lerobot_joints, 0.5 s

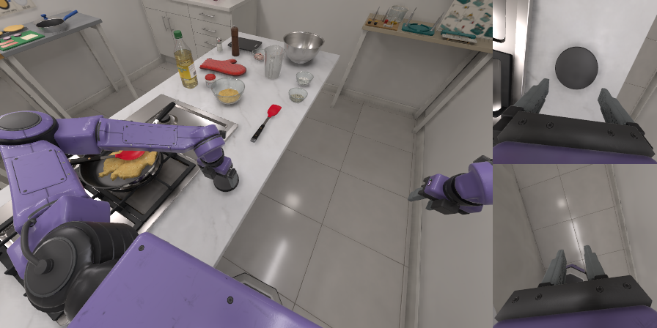R joints 115 67 61 111 58 82 32, 536 -320 1054, 32 -5 -94, -18 -98 -1, 36. L joints 108 74 58 131 53 86 34, 400 263 981, 11 0 -99, 0 -100 0, 94. Torso joints 841. Base. Head 25 54. Camera 116 31 1547, 53 25 -81, 42 -91 0
{"right_j1.pos": 115.0, "right_j2.pos": 67.2, "right_j3.pos": 60.5, "right_j4.pos": 111.0, "right_j5.pos": 57.7, "right_j6.pos": 81.7, "right_j7.pos": 31.7, "right_grip.pos": 38, "left_j1.pos": 108.3, "left_j2.pos": 73.8, "left_j3.pos": 57.7, "left_j4.pos": 131.3, "left_j5.pos": 53.4, "left_j6.pos": 85.7, "left_j7.pos": 33.6, "left_grip.pos": 100, "t1.pos": 840.6, "forward.pos": 0.0, "left.pos": 0.0, "turn_left.pos": 0.0, "pan.pos": 25.0, "tilt.pos": 53.9}

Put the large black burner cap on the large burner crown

{"right_j1.pos": 115.0, "right_j2.pos": 67.2, "right_j3.pos": 60.5, "right_j4.pos": 111.0, "right_j5.pos": 57.7, "right_j6.pos": 81.7, "right_j7.pos": 31.7, "right_grip.pos": 38, "left_j1.pos": 102.2, "left_j2.pos": 68.0, "left_j3.pos": 55.4, "left_j4.pos": 124.6, "left_j5.pos": 56.8, "left_j6.pos": 81.1, "left_j7.pos": 34.0, "left_grip.pos": 100, "t1.pos": 840.6, "forward.pos": -0.1, "left.pos": 0.0, "turn_left.pos": 0.0, "pan.pos": 24.9, "tilt.pos": 53.9}
